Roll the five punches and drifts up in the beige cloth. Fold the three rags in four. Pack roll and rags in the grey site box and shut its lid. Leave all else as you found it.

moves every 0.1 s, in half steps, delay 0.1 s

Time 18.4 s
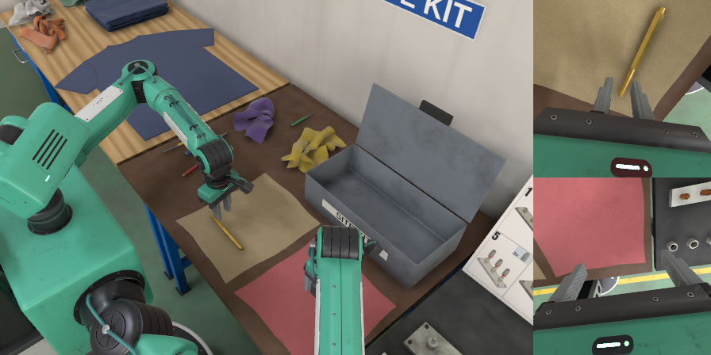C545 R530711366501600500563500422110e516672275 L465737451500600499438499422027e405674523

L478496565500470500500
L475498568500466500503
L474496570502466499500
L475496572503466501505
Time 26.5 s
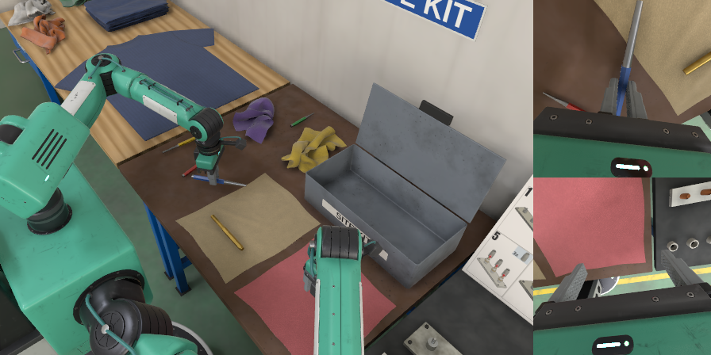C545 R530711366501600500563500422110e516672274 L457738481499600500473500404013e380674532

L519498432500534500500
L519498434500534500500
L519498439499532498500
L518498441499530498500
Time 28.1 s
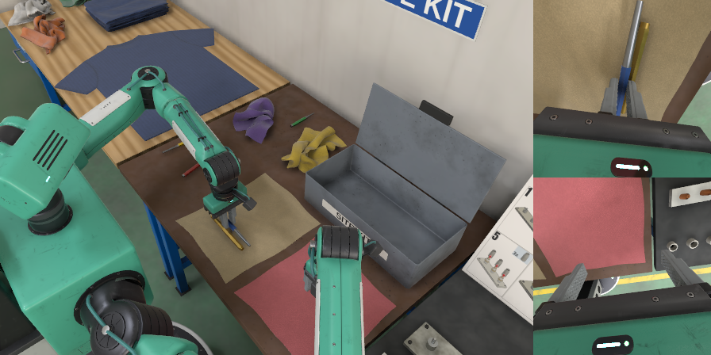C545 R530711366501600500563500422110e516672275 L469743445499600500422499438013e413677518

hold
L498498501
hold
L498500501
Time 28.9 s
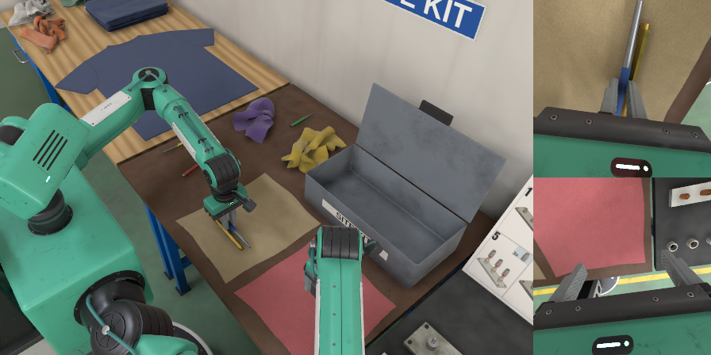C545 R530711366501600500563500422110e516672274 L469744445500600500421500438013e413678519

L498504501499500498500
hold
hold
hold
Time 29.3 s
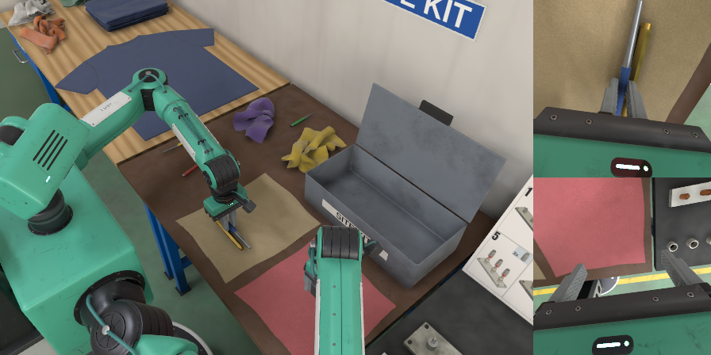C545 R530711366501600500563500422110e516672274 L469745445500600500421500438013e413678519

hold
hold
hold
L497498499500500500510
L497498499500500500503
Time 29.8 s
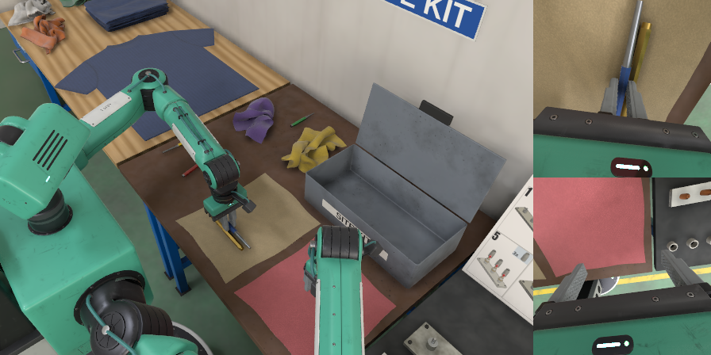C545 R530711366501600500563500422110e516672274 L469745445500600500421500438013e413678519

L498498501500500500503
hold
hold
hold
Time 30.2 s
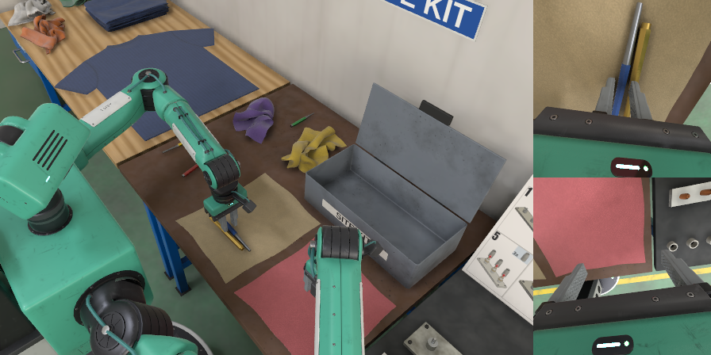C545 R530711366501600500563500422110e516672274 L469745445500600500421500438022e413678519

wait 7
L496498501
hold
hold
hold
L496482501500498500500
L495464504500496500500
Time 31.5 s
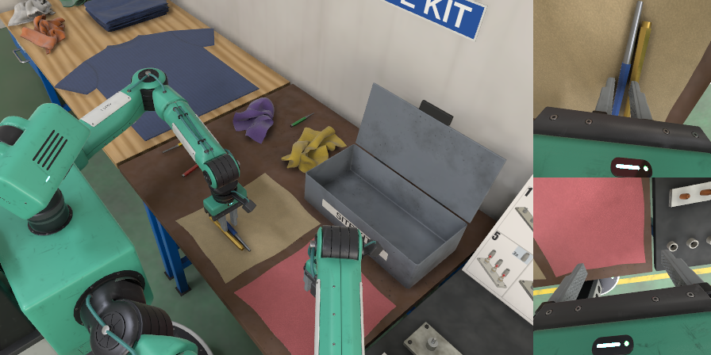C545 R530711366501600500563500422110e516672275 L469745445500600500421500438022e413678519

L494464507500494500500
L493472509500492500500
L491484514500490500500
L487494522500488500500
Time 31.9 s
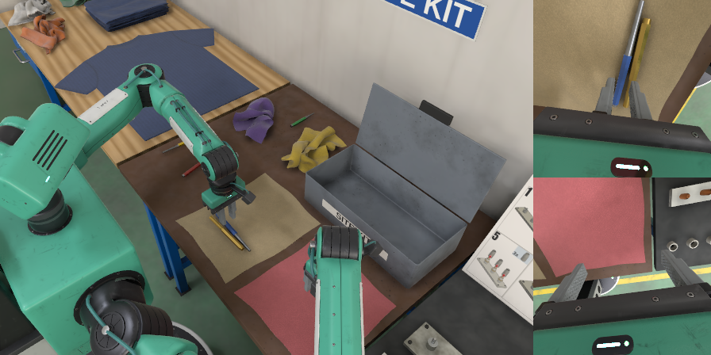C545 R530711366501600500563500422110e516672275 L469738447500600500424500435022e411675520

L484500530500484500500e472494515
L480500538500480500500
L476498544499478498500
L474498549500476500503
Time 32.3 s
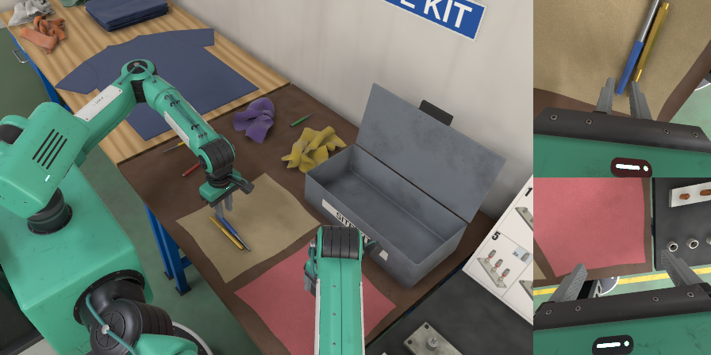C545 R530711366501600500563500422110e516671274 L466738453500600500433500426022e405674523

L471498557500472500500
L470500561500470500500
L468500566500470500500
L467498569502468499500e434498517
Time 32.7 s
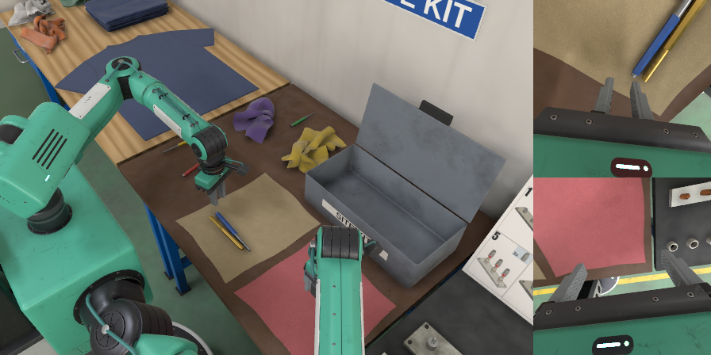C545 R530711366500600500563500422110e516671274 L460738465500600499450500414025e392675529

L464498572502466499500e429494515
L462498573500466500503
L462498577500464500500
L462498577500464500505
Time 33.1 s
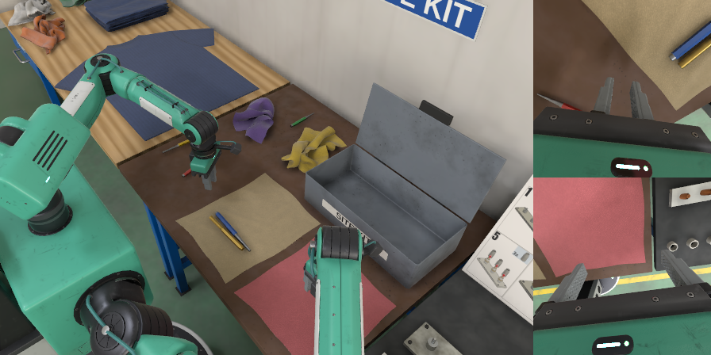C545 R530711366501600500563500422110e516672274 L453738482500600500473500404025e375674533

L462500577500464500500
L462498579500464500500
L464498577500464500500e437498499
L463500575500464500500
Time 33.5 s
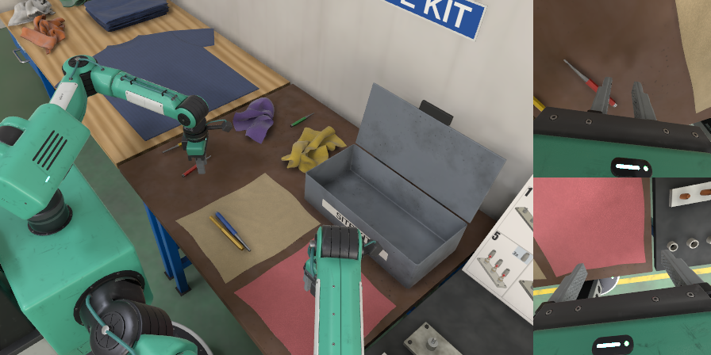C545 R530711366501600500563500422110e516672274 L444738502500600500505500400030e355676534

L464498572501466502500
L465498570501468502504
L469498568502470499500
L471498563502470499500
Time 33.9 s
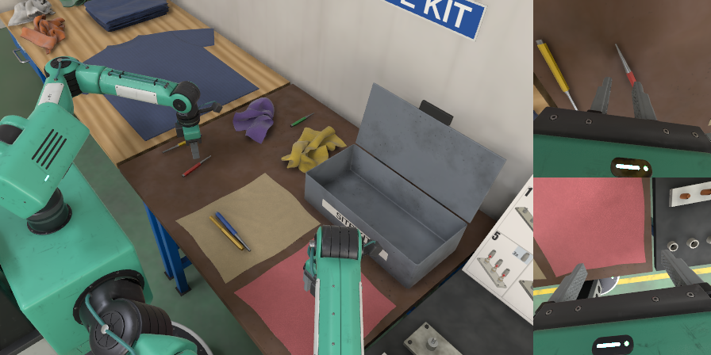C545 R529711366501600500563500422110e516671274 L438738516500600500528500404034e346677533

L471498559500472500500
L473500556500474500500e476496494
L476500548502478499500
L479496540502482499500
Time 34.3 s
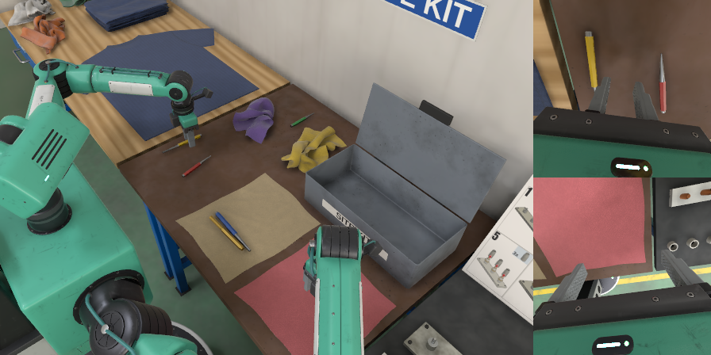C545 R529711366501600500563500422110e516672274 L432738530500600500548500412034e338677532

L483498533500484500500
L487500527500488500500
L490498519500492500500
L492498512500494500500
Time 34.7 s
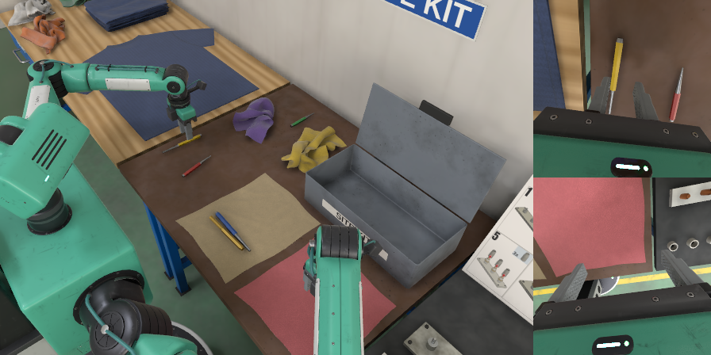C545 R529711366501600500563500422110e516672274 L428738538500600500559500419034e335677531

hold
hold
hold
hold
hold
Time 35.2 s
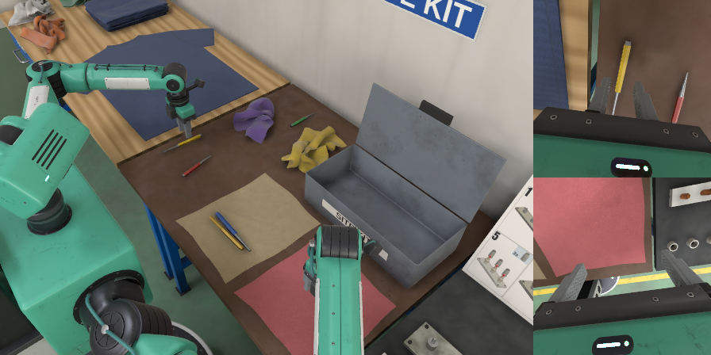C545 R529711366501600500563500422110e516672275 L427738539500600500560500420034e334677531

L501498497
hold
L499498498
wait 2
L497504499
L498512501
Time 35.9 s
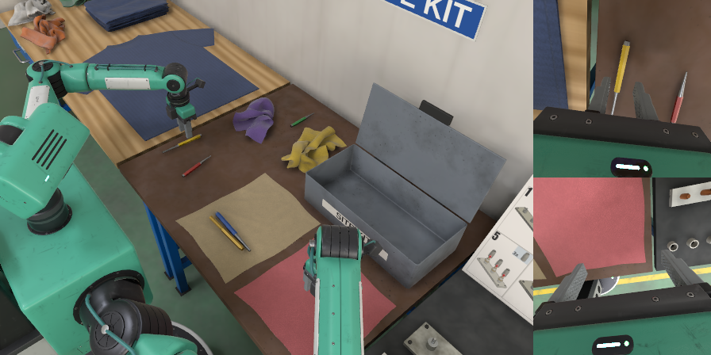C545 R529711366501600500563500422110e516672275 L428738539500600500560500420034e335677531

L498520501
L499526503500502500500
L499528503
L498528501500502500497
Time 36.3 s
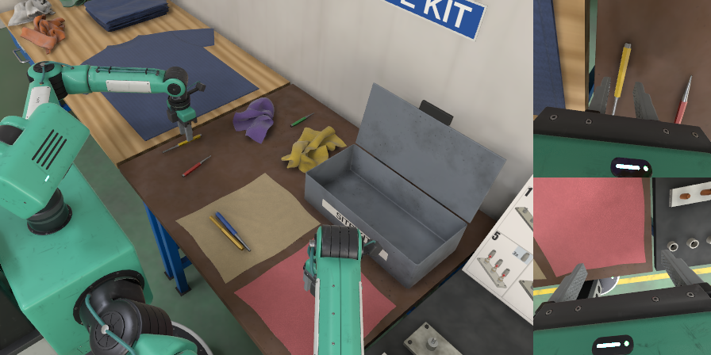C545 R529711366501600500563500422110e516672275 L428742540500600500560500420034e335679531

L498522501502502499497
L498514501
L500506500
hold
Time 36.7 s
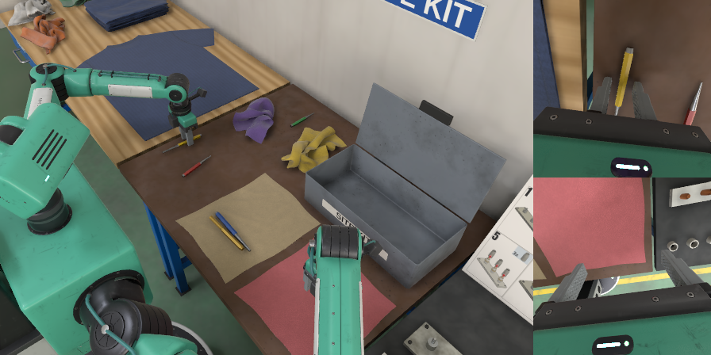C545 R529711366501600500563500422110e516672275 L427748540500600501559501419031e335680531

L499498498
hold
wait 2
L497498499500500500493
hold
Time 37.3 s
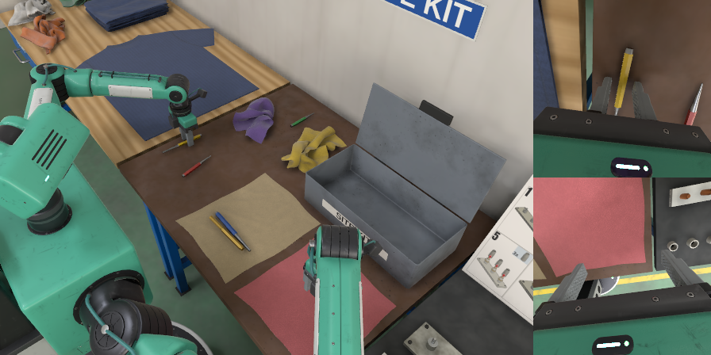C545 R529711366501600500563500422110e516672274 L428748540500600501559501419031e335680531

hold
hold
L500498500500500500485
hold
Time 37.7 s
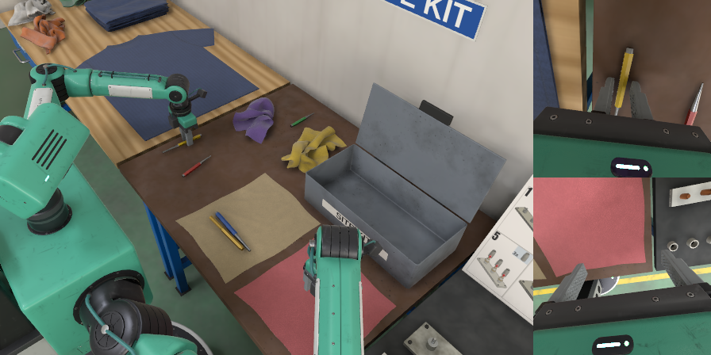C545 R529711366501600500563500422110e516672274 L427748540500600501559501419024e335680531

hold
hold
L497498499500500500494
L497498499500500500494
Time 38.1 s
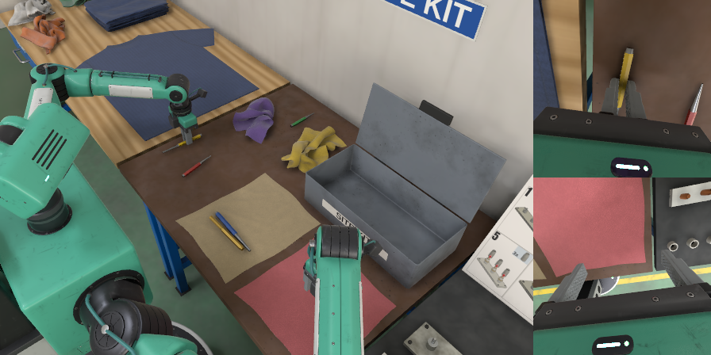C545 R529711366501600500563500422110e516672275 L428748540500600501559501419011e335680531

L499498498500500500495
L499498498
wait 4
L500480496
L503460490500502500500
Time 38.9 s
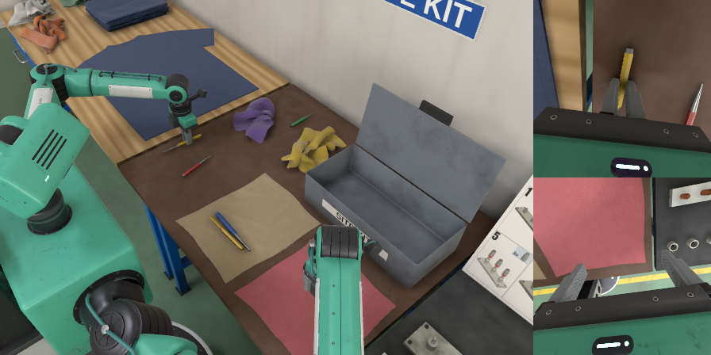C545 R529711366501600500563500422110e516672274 L428746540500600500559500419011e335680531

L505452485500504500500e504480500
L506454483500506500500
L510468477500508500500
L512488471500510500500
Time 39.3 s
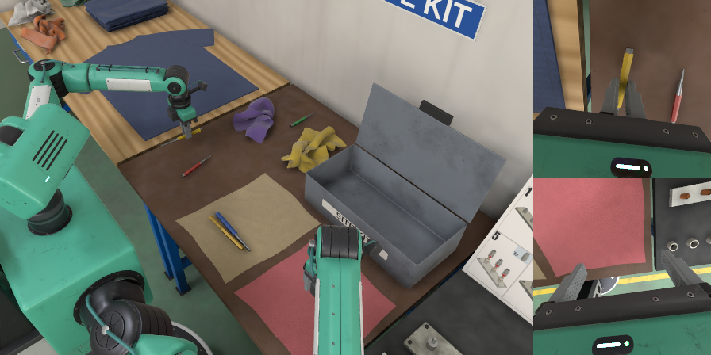C545 R529711366501600500563500422110e516672275 L429738537500600501556501417011e336677531

L515498466500514500500
L518498458500518500500
L521498451500520500500
L526498447498522501500
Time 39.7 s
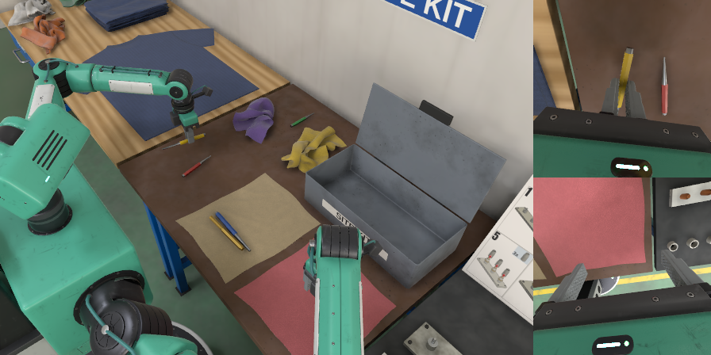C545 R529711366501600500563500422110e516672275 L433737529500600501546501411011e339677532

L529498441498526501500
L530498434500530500500
L532498429500532500500e548492507
L535496426500534500500e556488506
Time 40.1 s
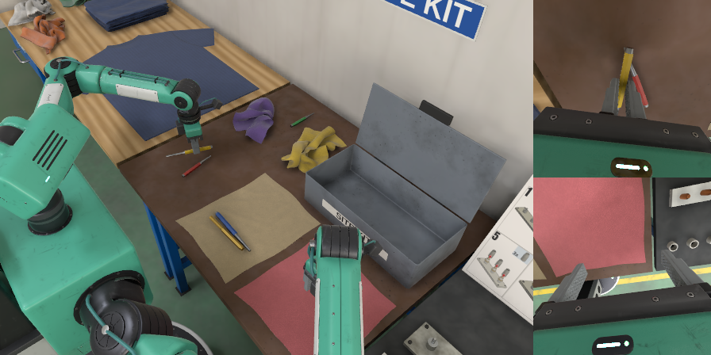C545 R529711366501600500563500422110e516672275 L440738515500600500526500403011e347677533

L537496425499534498500
L538498423499536498500
L538498423500536500500
L538498421500538500500
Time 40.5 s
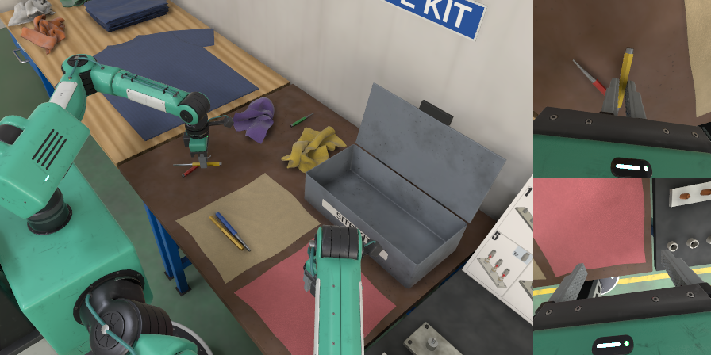C545 R529711366501600500563500422110e516671274 L448737498500600500499500400011e360675534

L538498421500538500500e579494493
L538498421500536500500e580494490
L538498421498536501500e584498484
L535498424498536501500e579498482
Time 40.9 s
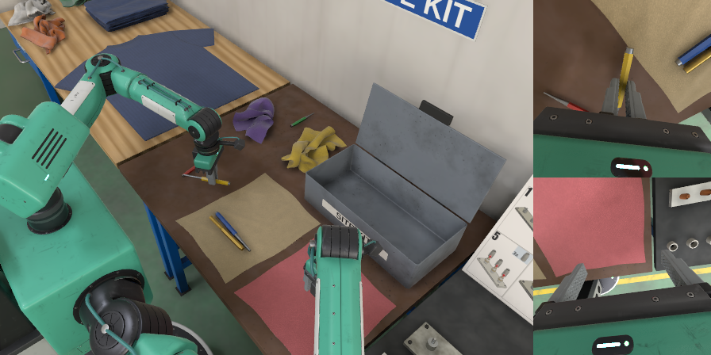C545 R530711366501600500563500422110e516671274 L457737480500600500470500404011e378674532

L533498427500534500500e579500477
L534498428499534498500e576496474
L534498433499532498500e570500475
L530496439500530500500e563502475
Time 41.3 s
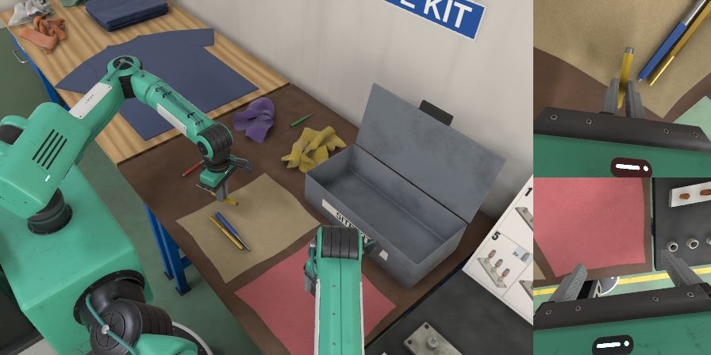C545 R530711366501600500563500422110e516671274 L465737464499600500446500416011e395673527

L527498444500526500500e560500472
L525498449500524500500
L521498455500522500500
L518498463499518498500
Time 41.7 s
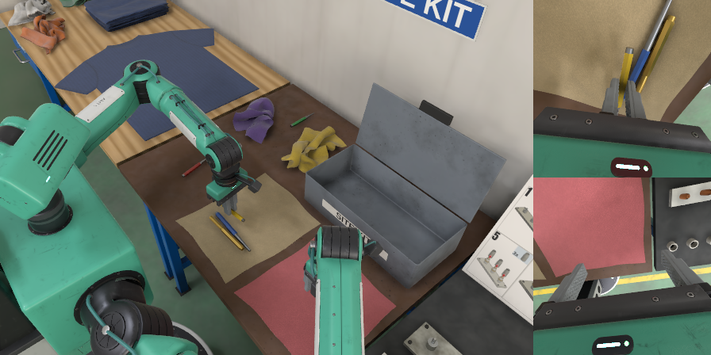C545 R530711366501600500563500422110e516672274 L472737450499600500429499430011e411673520

L514498471499514498500
L510500477500510500500
L508514482500508500500
L507528486500506500500
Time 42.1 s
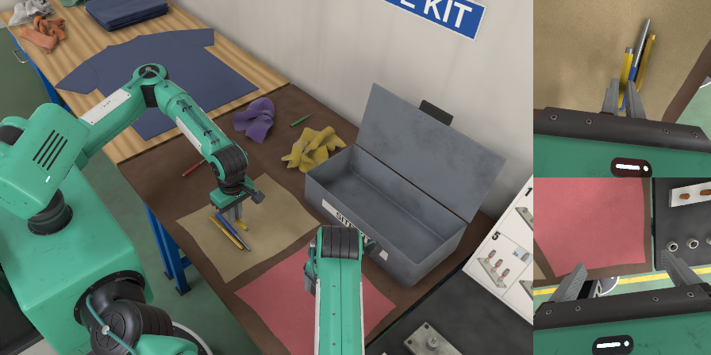C545 R530711366501600500563500422110e516672275 L475738445499600500423499436011e415674517

L505530491500504500500
L502528495
L499514496499502498500
L497502499
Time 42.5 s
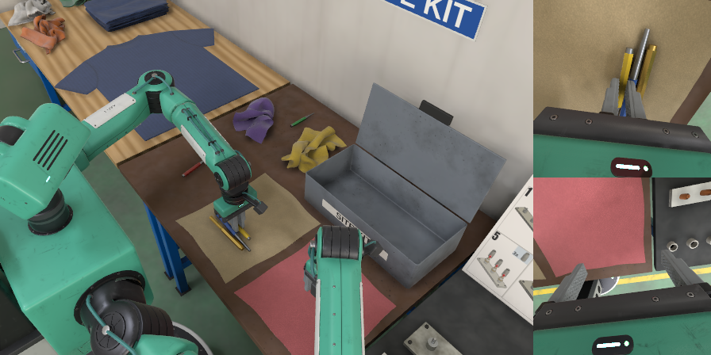C545 R530711366501600500563500422110e516672275 L476745443499600500422499438011e418678515

hold
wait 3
L496498501
hold
hold
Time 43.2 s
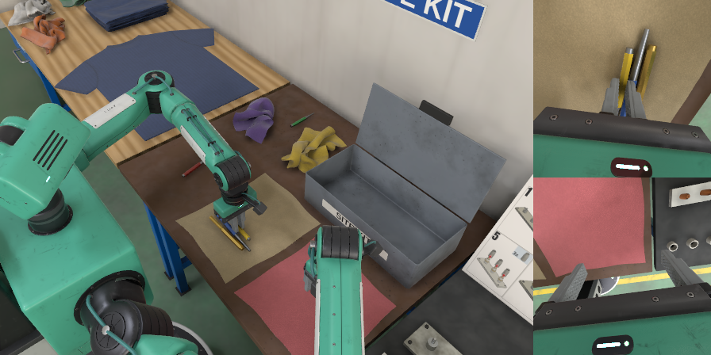C545 R530711366501600500563500422110e516672275 L476745443500600500421500438011e418678516

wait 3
L497498499500500500510
L497498499500500500504
L498498501500500500508
hold
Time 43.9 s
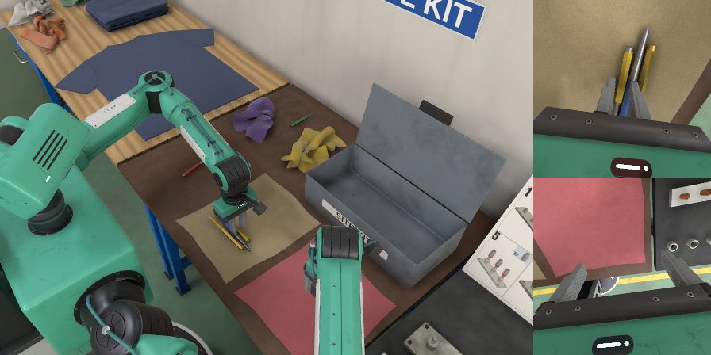C545 R530711366501600500563500422110e516672275 L476745443499600500421499438017e418678515

hold
hold
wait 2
L494482502500498500500
L493466503500496500500
